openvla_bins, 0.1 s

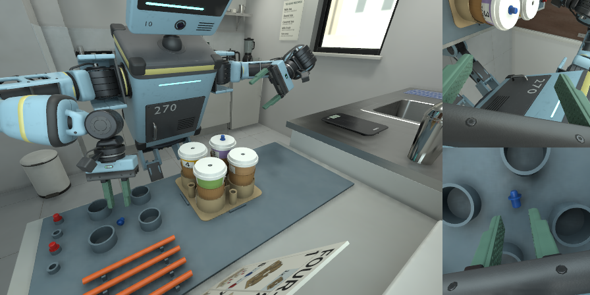R -272 145 526, 4 97 23, -99 8 -15, 30. L 139 -192 710, -77 63 -5, -53 -69 -49, 97. Base. Camera 446, 1 -88 -48

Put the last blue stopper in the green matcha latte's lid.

128 134 130 129 129 128 70 128 128 128 128 128 128 224 128 128 128
